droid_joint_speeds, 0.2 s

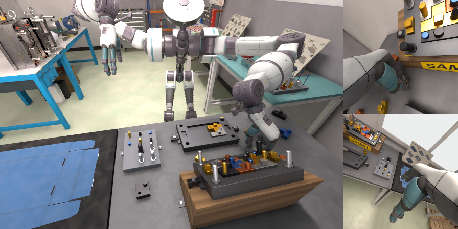R joints 47 117 17 130 102 -66 47, 551 -338 284, 0 0 -100, 100 0 0, 119, tips 21 -14 152, 30 130 154, 6 130 155. L joints 143 44 -110 96 66 -87 102, 858 284 42, -2 -2 -100, -65 -76 3, 12, tips 21 -35 153, 23 -81 155, 9 -54 93. Torso joints 280. Base. Camera 1270 -65 573, -77 -1 -64, 0 100 -1

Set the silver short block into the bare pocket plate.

[0.00, 0.00, 0.00, 0.00, 0.00, 0.00, 0.00, 0.00, 0.000, 0.000, 0.000, 0.000, 0.000, 0.000, 0.000, 0.000, 0.000, 0.00, 0.00, 0.01, 0.00, 0.00, -0.01, -0.01, 0.96, 0.000, -0.010, 0.000, 0.003, 0.022, 0.000, 0.000, 0.000, 0.000, 0.000, 0.000, 0.000, 0.00]
